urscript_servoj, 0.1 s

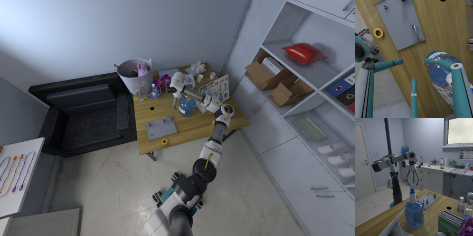R joints 89 74 -72 102 91 -105 105, 518 -502 305, 0 -1 -100, 21 -98 1, 64, tips 0 -39 200, 33 19 199, -33 19 200. Torso joints 362. Base. Head -43 57. Camera 54 -59 1124, 39 -36 -85, -68 -73 0
servoj([1.5527, 1.2933, -1.2545, 1.7745, 1.5922, -1.8388, 1.8341])
rq_move(161)
set_thumb([0.000, -0.039, 0.200])
set_index([0.033, 0.019, 0.199])
set_middle([-0.033, 0.019, 0.200])
set_torso([0.362])
set_base([0.000, 0.000, 0.0000])
set_head([-0.7503, 1.0012])

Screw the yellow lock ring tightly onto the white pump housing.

servoj([1.4605, 1.3131, -1.2757, 1.9583, 1.5898, -1.7270, 1.6814])
rq_move(151)
set_thumb([0.000, -0.043, 0.200])
set_index([0.037, 0.021, 0.199])
set_middle([-0.037, 0.021, 0.200])
set_base([0.000, 0.000, -0.0001])
